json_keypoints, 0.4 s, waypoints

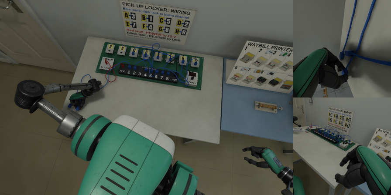R 329 -450 222, -11 55 -83, 75 59 29, 12, tips 15 28 124, 15 66 126, 6 44 74, -10 40 66, -21 39 60. L 147 487 23, -70 -13 -71, 18 -98 0, 2, tips 15 -34 124, 16 -59 126, 7 -44 64, -10 -42 56, -22 -41 52. Base. Camera 107 -33 1061, 28 15 -95, 48 -88 0
{"right": {"points": [342.5, -515.5, 321.6, 316.7, -459.4, 217.5, 340.7, -440.5, 226.6], "thumb": [15.3, 28.0, 124.1], "index": [15.2, 66.3, 125.6], "middle": [6.4, 43.5, 74.0], "ring": [-9.7, 39.8, 65.7], "little": [-21.0, 38.8, 59.8]}, "left": {"points": [230.4, 502.5, 108.0, 148.9, 476.1, 23.3, 144.8, 498.2, 23.3], "thumb": [15.1, -34.2, 123.9], "index": [15.6, -58.9, 125.8], "middle": [6.7, -44.4, 63.7], "ring": [-10.2, -41.6, 56.4], "little": [-21.6, -41.2, 51.7]}, "base": [0.0, 0.0, 0.000]}

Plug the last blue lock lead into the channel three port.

{"right": {"points": [342.5, -516.2, 321.2, 316.7, -460.0, 217.1, 340.6, -441.2, 226.2], "thumb": [15.2, 28.1, 124.1], "index": [15.3, 66.1, 125.0], "middle": [6.3, 43.6, 74.2], "ring": [-9.8, 40.3, 65.2], "little": [-20.7, 38.7, 59.7]}, "left": {"points": [255.2, 502.3, 197.7, 184.7, 480.9, 102.4, 182.1, 500.8, 102.0], "thumb": [17.0, -49.1, 119.0], "index": [18.9, -43.1, 119.8], "middle": [6.8, -44.8, 62.1], "ring": [-10.2, -43.6, 55.4], "little": [-21.6, -42.1, 50.9]}, "base": [0.0, -0.1, 0.000]}
